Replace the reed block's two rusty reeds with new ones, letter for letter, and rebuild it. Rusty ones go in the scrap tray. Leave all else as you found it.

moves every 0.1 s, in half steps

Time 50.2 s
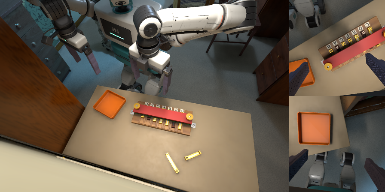C558 R426623372500600500420500560128e380568430 L498621340500600500580500440128e569569361

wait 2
L502500498
L506500499500498502500
L510502497502496504500e514510505
L515504495502496504500e517512508
L517504496501494506500e521518508
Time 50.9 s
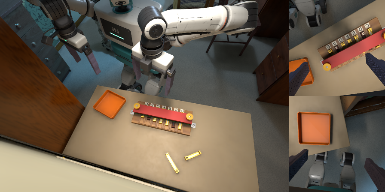C558 R426623372500600500420500560128e380568430 L500621339498600501581502441128e571571362

L519504496501494506500e525524509
L520506496503494508500e525528509
L520510496505494509500e527534507
L520514496505494511500e527538507
L516516498505494511500e528542505
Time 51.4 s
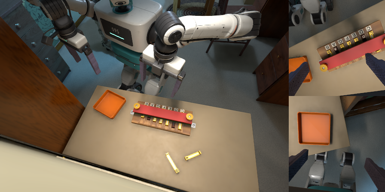C558 R426623372500600500420500560128e380568430 L506624338489599504584512447128e579580364

L514518499505496511500e524546500
L510522501507500513500e522552498
L504524504509502513500
L495524506509504513500
L489524507507508511500e506554482
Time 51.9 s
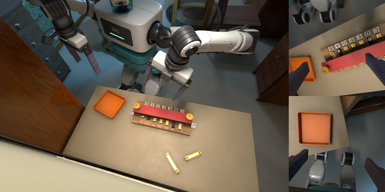C558 R426623372500600500420500560128e380568430 L507630338476597511581526448128e584595363

L483526508507510511500e498552478
L477524512505512511500e493554473
L471522513505516509500e485548466
L467520513503520506500e476542457
L464516515502522504500
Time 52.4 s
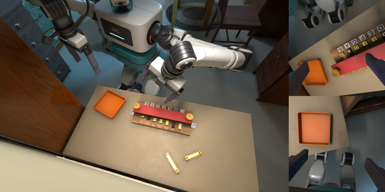C558 R426623372500600500420500560128e380568430 L500636341470593520571536439128e581609355

L462512516500522502500e466530458
Re500494500 L462510516498522502500e464516460
Re502498500 L462508516494524499500e462506462
Re504502500 L464506517492524497500e458500462
Re502500502 L468504517492522495500e457490464
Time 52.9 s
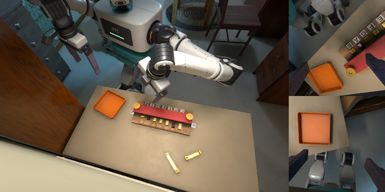C558 R426623372500600500420500560128e380567430 L491639345474594523557534425128e571613343

L473502513491522493500e457484468
Re498504498 L477500510487520491500e459478472
L481500508487518491500e462474476
L483498506487516491500e464470480
L487498505487516491500e469468485
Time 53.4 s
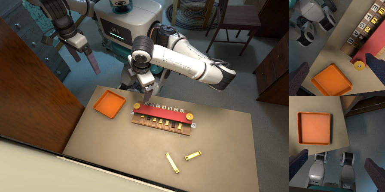C558 R426623372500600500420500560128e380568430 L484639349487598515542519411128e560607335

L492498503487514491500e473468489
L494496501487510491500e479470492
L496496500487508491500e478470494
L496496498489508493500
L498498498493506493500e488478499
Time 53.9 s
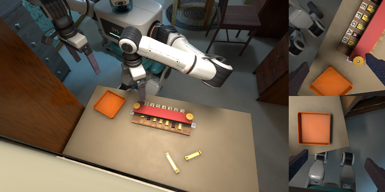C558 R426623372500600500420500560128e380568430 L482638349497600504534505406128e553599333

L500498498494504495500
L500498498494502497500
L500498498496502498500
hold
hold
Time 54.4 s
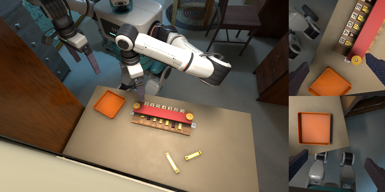C558 R426623372500600500420500560128e380568430 L482638348500600500531500405128e551596333

hold
B495500495
B485500484
B473501471
L500498504 B462501459
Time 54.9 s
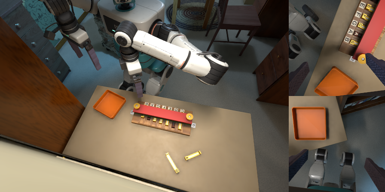C558 R426623381500600500424500565128e383568439 L481638355500600500526500403128e549596334

R500498502 B452502448
B445503440
L500500502 B440504435
R502500502 L500500500 B437504432
B436504431
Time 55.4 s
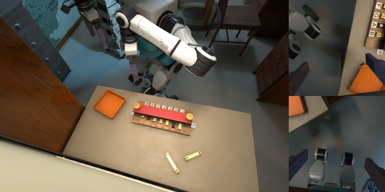C558 R434623419500600500442500581128e405568484 L481638380500600500502500400128e542596343

B439504434
B444503439
B450503446
B459502455
R499500498 B469501466
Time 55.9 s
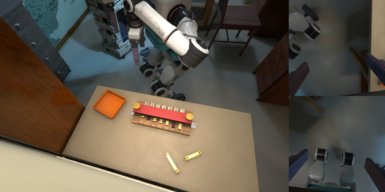C558 R449623450500600500460500592128e435568521 L486637402500600500481500402128e538596354

L499502498 B481500479
B493500492
R498502496 L501500497 B500500503
B501500513
B500500521
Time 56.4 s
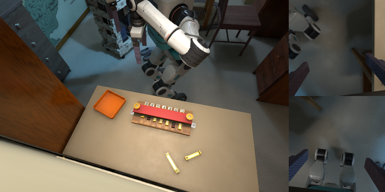C558 R451623451500600500460500592128e440568525 L489638403500600500481500402128e540596355

B500500529
R502500499 B500500537
L499502498 B499500544
B499500551
L502500499 B500500558
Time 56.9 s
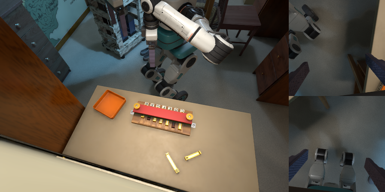C558 R459623437500600500446500584128e436568510 L504638396500600500497500400128e560596357

R499500498 B500500564
B500500568
B500500572
B500500576
B500500579
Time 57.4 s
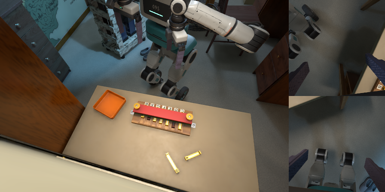C558 R477623418500600500425500566128e435568483 L531638391500600500525500403128e595596369

L502500500 B500500580
B500500581
B500500581
B500500579
B500500577
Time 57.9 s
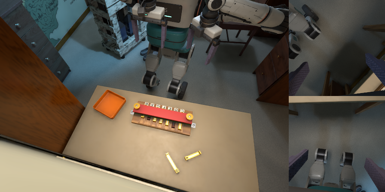C558 R502623404500600500408500540128e442568452 L562638395500600500553500415128e630596393

B500500574
B500500571
B500500566
B500500561
B500500555
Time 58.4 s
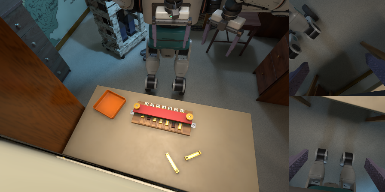C558 R525623398500600500401500515128e456568429 L586638405500600500573500432128e652596422

B500500548
L498500499 B500500541
B500500533
B500500525
B500500517
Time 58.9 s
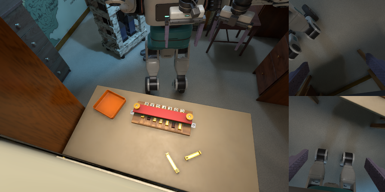C558 R537623398500600500400500502128e466568418 L597638412500600500581500442128e661596439

R497500500 L497500500 B500500509
B504500500
B513500492
B526500485
B538499479
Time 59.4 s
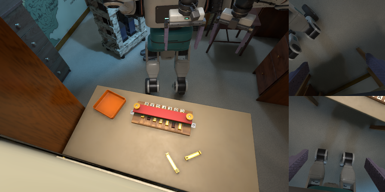C558 R535623390500600499400500504128e465568413 L594638403500600500580500440128e660596432

B548499474
B555499470
L500500497 B560498467
B563498465
B562498466
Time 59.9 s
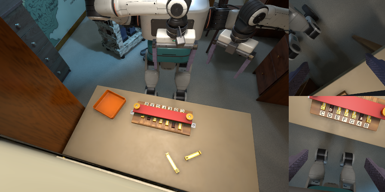C558 R520623359500600500401500516128e454568391 L581638364500600500572500431128e650596388

B558498468
B551498471
B543499476
B532500482
B520500488
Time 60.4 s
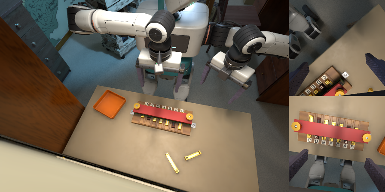C558 R506623336500600500403500525128e442568374 L567638336500600500565500424128e637596350

B508500495
hold
hold
L502500501
hold
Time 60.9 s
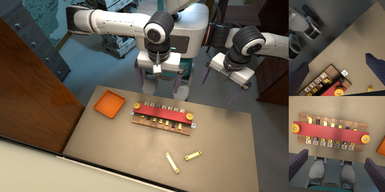C558 R506623336500600500403500526128e441568373 L567638336500600500565500424128e636596347

hold
hold
E491500
E467499
E435499
E405498
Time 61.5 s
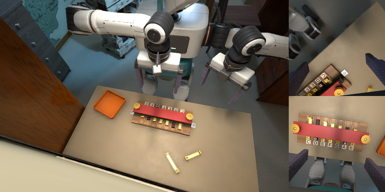C558 R506623336500600500403500526128e441568373 L567638336500600500565500424128e636596347

E390498
E395498
E419499
hold
hold
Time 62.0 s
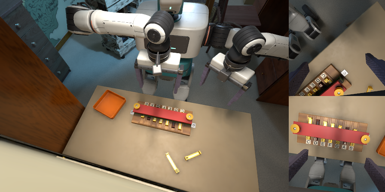C558 R506623336500600500403500526128e441568373 L567638336500600500565500424128e636596347

hold
hold
hold
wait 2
R488500502500516500500 L487498494500498500500
R472502502500532500500 L472496486500496500500
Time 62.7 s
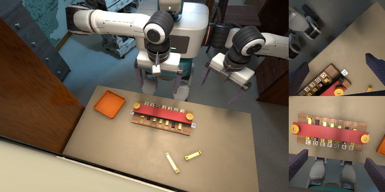C558 R505623336500600500405500530128e441568373 L566637335500600500565500424128e636596346

R452508503500538500500 L450492477500496500500
R436516504500538500500 L433486470500496500500
R426526505500536500500 L422484463
R424534506500536500500e438512532 L417486462500496500500e423472459
R436540504500536500500e450510530 L424494465e430476468
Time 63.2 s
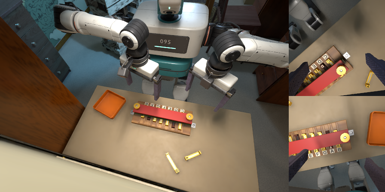C558 R488629337500600500422500562128e426570380 L548634327501600501568500427128e618590335

R452540503500536500500 L437502469498496500500
R474534502502536500500 L458512480498496502500
R490526502502534500500 L478518491498496502500
R498514500500522502500 L493512497
hold
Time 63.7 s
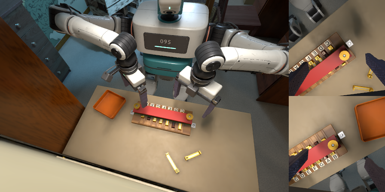C558 R481637338500600500444500583128e421572383 L538637322500600500571500429128e609589331

L500500500
hold
R500500498500502500460 L502502498500500500460
R499508492500516500460 L505506491500502500460
R498518486500530500460 L508516485500502500460
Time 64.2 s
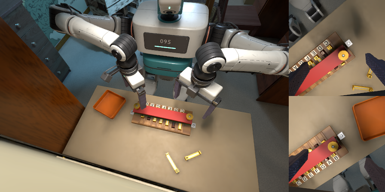C558 R481638337500600500451500587128e421572383 L538638321500600500570500428128e610589331

R499536482500536500500 L509536480500502500500
R499552482500536498460e503506491 L509552478500502500460
R498556486500536498460e501506494 L507558483500504500460
R499552492498534500460e501510492 L505554491500504500460
R500546498498522500460e501512492 L502546498
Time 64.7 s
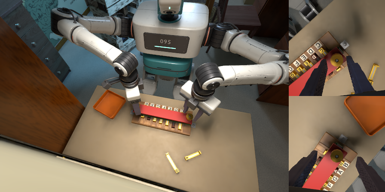C558 R480651333500600500482500598080e422574380 L540651317500600500568500427044e613596330

R500536500500508500460 L500536500
R500526500500500500475 L500526500
R500516500 L500518500
R500508500
L500502500
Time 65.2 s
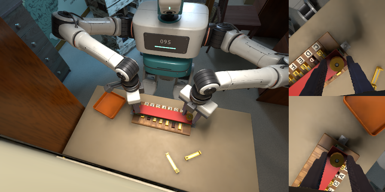C558 R480657333500600500484500599044e422576379 L540657317500600500568500427044e613599330

hold
hold
R500500500500544500500
R500500500500590500500
R500500502500606500500e516470510
R500500500500606500500
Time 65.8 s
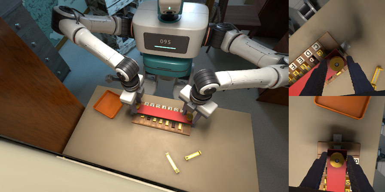C558 R480657333500600500546500589044e424572380 L540657317500600500568500427044e613599330

R500500500500606500500 L500500500
R500500500500608500500e522470511
R500498500500608500500
R500498500500606500500
R500500500500606500500e530468514
